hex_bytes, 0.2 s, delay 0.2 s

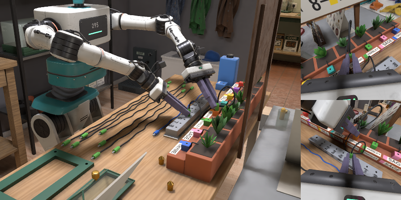R 153 499 1090, 78 62 -6, -7 0 -100, 12. L 261 459 1077, 43 68 -59, -81 1 -58, 11. Base. Camera 1412, 1 38 92, 100 -2 0

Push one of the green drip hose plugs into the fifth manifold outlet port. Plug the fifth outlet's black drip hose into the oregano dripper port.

800800800800800800C99800800800800800800CAD800800800
